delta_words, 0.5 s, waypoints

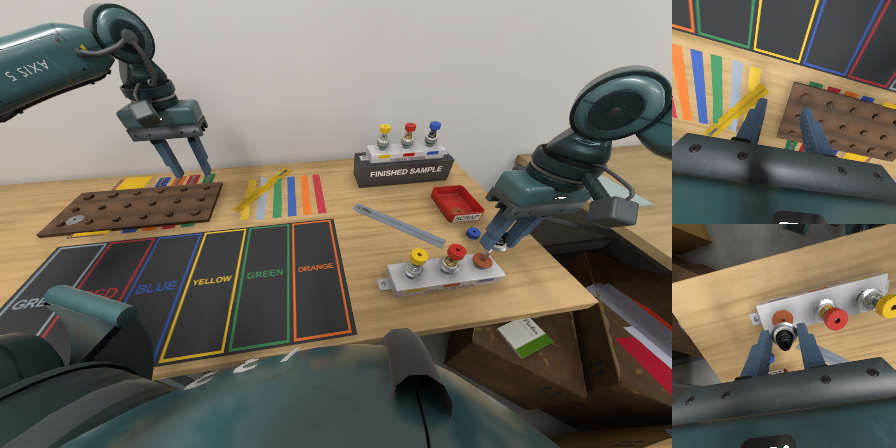R 274 283 246, -6 100 -2, -99 -6 -15, 33. L -290 242 397, 1 100 0, -98 1 -18, 43. Base. Head 15 45. Camera 384, 0 71 71, 100 0 0

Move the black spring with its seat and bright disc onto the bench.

R right 82 down 6 away 46 tipaway 0 close 33 B500500500
